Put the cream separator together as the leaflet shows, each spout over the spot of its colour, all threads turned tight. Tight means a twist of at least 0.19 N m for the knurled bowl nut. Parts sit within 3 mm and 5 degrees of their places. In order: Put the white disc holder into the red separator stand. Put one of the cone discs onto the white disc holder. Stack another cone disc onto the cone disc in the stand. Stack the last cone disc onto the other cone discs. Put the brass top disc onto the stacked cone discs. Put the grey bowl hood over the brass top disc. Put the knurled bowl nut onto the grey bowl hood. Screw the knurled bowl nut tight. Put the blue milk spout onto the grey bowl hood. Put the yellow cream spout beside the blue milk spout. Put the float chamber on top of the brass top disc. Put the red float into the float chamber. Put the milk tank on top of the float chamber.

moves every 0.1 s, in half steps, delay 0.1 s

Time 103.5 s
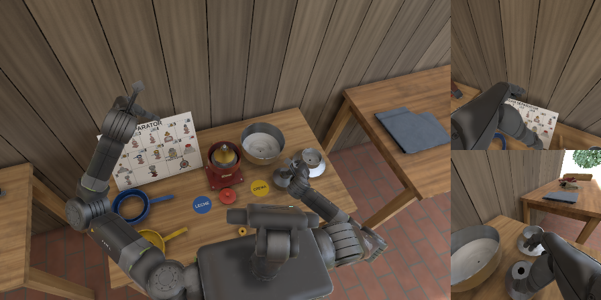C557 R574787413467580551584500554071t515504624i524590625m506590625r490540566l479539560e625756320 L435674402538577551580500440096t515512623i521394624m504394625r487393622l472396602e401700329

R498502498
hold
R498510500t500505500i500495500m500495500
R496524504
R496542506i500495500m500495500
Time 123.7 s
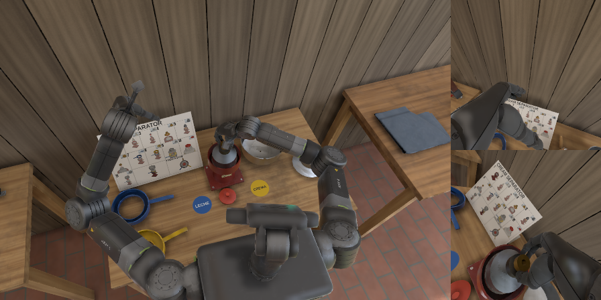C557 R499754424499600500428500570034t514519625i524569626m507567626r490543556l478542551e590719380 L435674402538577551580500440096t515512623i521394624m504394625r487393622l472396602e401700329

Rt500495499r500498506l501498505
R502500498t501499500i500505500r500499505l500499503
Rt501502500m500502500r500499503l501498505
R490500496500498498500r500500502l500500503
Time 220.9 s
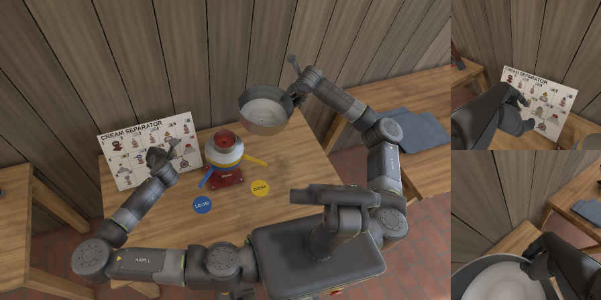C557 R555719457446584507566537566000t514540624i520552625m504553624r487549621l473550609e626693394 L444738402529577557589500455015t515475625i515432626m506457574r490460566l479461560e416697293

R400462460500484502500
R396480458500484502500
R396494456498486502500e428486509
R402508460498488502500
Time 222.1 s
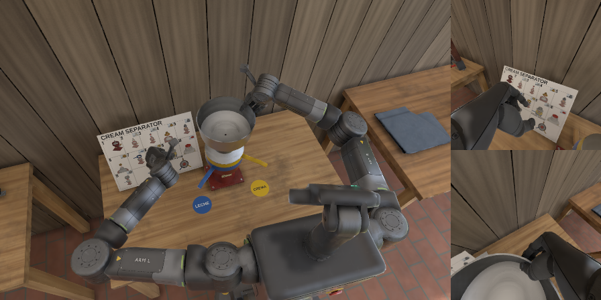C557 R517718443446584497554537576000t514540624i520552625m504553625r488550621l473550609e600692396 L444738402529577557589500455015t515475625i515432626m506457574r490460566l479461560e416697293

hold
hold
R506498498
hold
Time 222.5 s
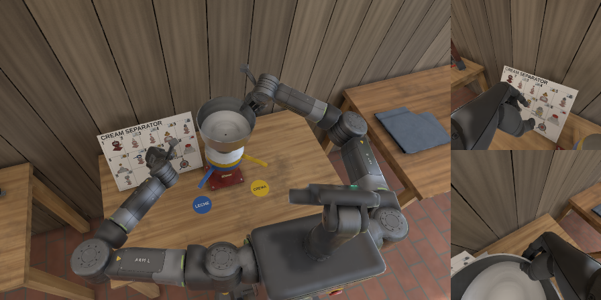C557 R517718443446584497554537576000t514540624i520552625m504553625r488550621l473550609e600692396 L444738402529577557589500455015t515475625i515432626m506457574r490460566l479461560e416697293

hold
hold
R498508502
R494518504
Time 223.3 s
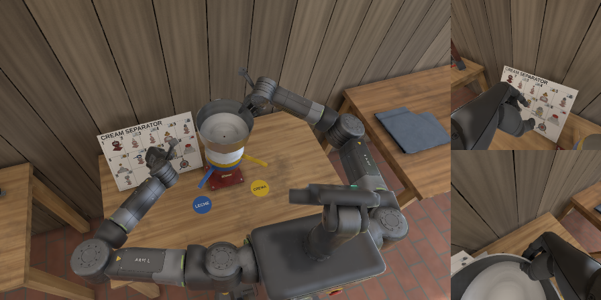C557 R516724444446584496554538575000t514540624i520552625m504553625r488550621l473550609e599694396 L444738402529577557589500455015t515475625i515432626m506457574r490460566l479461560e416697293

R504512498
hold
Rt505529486m500494497r501495497
hold
hold
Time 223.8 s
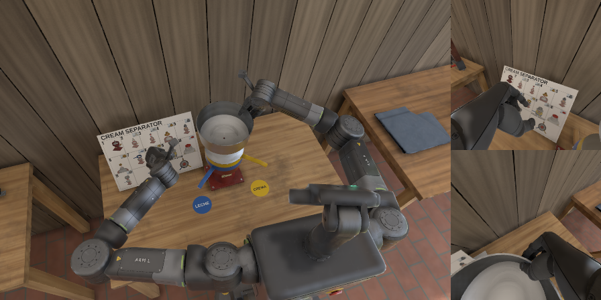C557 R516727444446584496554538575000t514540624i520552625m504553625r488550621l473550609e600696396 L444738402529577557589500455015t515475625i515432626m506457574r490460566l479461560e416697293

R502500498502500500500t502515494i500489495m500497498r500497499
Rt499500500i500499500m501500500r500500501
R502498498t500499500i500501500m500501500r500501500l500501500
R502496500t500499500i500502500m500502501r500502500l500502500
R504484500498500500500t500499499i500502499m500503500r500503500l500503500
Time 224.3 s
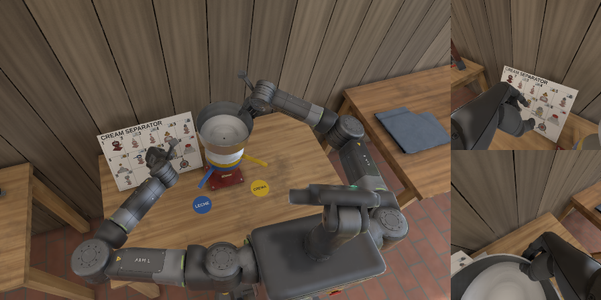C557 R516726444446584498554537576001t514538624i520553625m504554625r488550621l473550609e600696396 L444738402529577557589500455015t515475625i515432626m506457574r490460566l479461560e416697293

R508468498t500498500i500503500m500503500r500503500l500504500e504478500
R520450495t501492500i500509500m500508500r500511500l500509500e512468501
R534438493t501487500i500514500m500513500r500516500l500516500e528468501
R557442484t501483500i501518500m500516500r500519500l499521500e546476502
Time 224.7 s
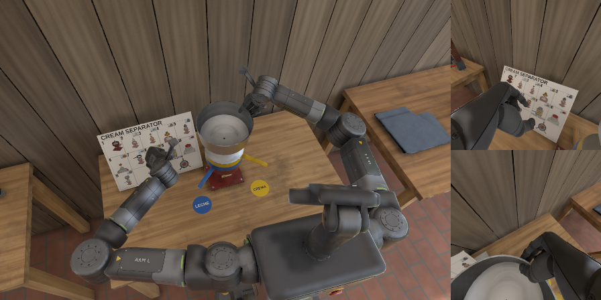C557 R518720444446584497554537575008t514535624i520557625m504558625r488556621l473556609e600692396 L444738402529577557589500455015t515475625i515432626m506457574r490460566l479461560e416697293

R577452477t501482500i501519500m500517500r500518500l499517501e572484499
R593470472t500482500i501518500m500518500r500513501l500521500
R597486468t500485500i500515500m500516500r500515500l501514499
R597498468i500509500m500510500r499511500
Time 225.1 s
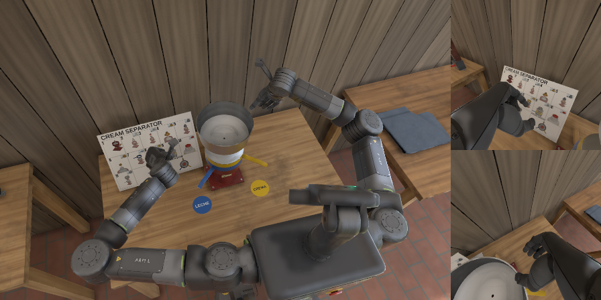C557 R532710440446584497554537575051t515514624i521580625m504579625r488578622l471581611e614689396 L444738402529577557589500455015t515475625i515432626m506457574r490460566l479461560e416698293

R595508470l501504499
R585516472r500503500
R571524475
R545532484
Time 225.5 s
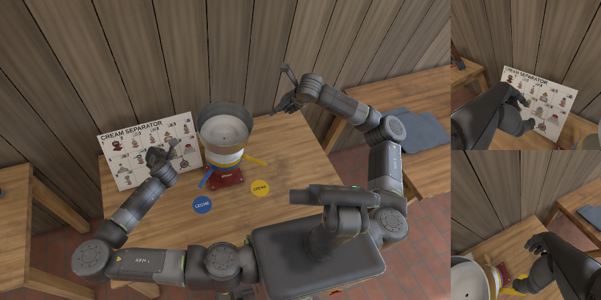C557 R551711434446584497554537575070t515504624i521589625m504589625r487589622l473589609e632692393 L444738402529577557589500455015t515475625i515432626m506457574r490460566l479461560e416698293

R522534493e528510489
R504524500e510504496
R500510500
hold
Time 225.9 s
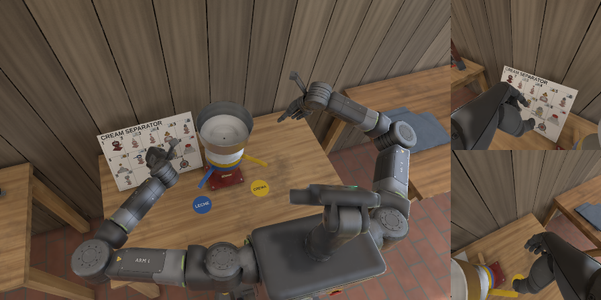C557 R557716432446584497554538575070t515504624i521589625m504589625r488590622l473590609e639695390 L444738402529577557589500455015t515475625i515432626m506457574r490460566l479461560e416697293

hold
hold
hold
hold
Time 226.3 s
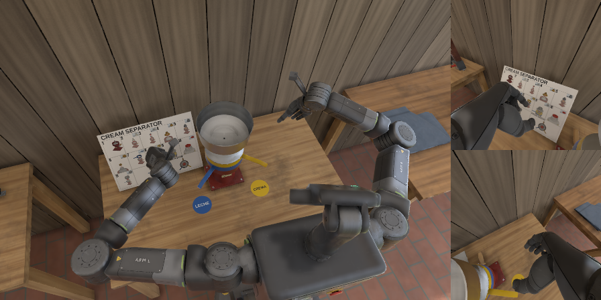C557 R557717432446584497554538575070t515504624i521589625m504589625r488590622l473590609e639695390 L444738402529577557589500455015t515475625i515432626m506457574r490460566l479461560e416697293

hold
R500500500
hold
hold
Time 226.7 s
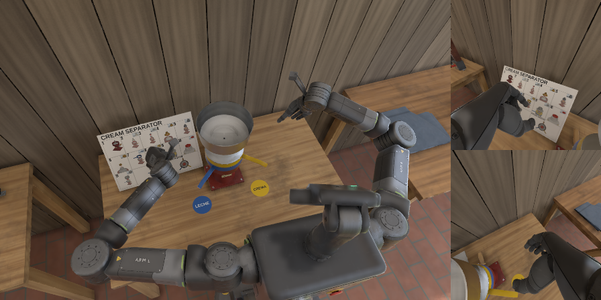C557 R557716432446584497554538575070t515504624i521589625m504589625r488590622l473590609e639695390 L444738402529577557589500455015t515475625i515432626m506457574r490460566l479461560e416697293

hold
hold
hold
hold
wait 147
done
